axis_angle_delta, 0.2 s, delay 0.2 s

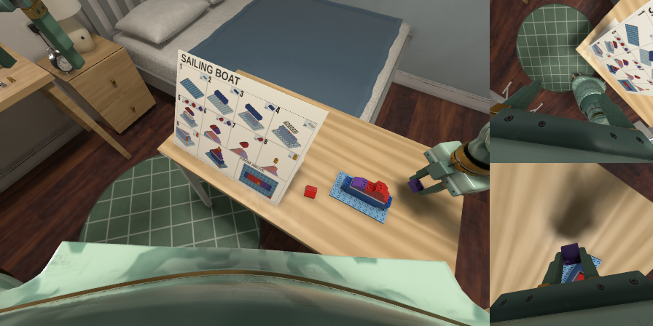R 345 -466 89, 0 -1 -100, -99 -17 0, 31. L 415 329 379, 0 0 -100, 0 -100 0, 110. Base. Camera 139 -21 561, 47 4 -88, 5 -100 -2

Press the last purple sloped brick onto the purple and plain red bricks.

right position: 0.2 2.9 1.8; rotation: 0.00 0.01 1.00 35.4; gripper: 0.0
left position: 0.0 0.0 0.0
base: 0.0 0.0 0.0
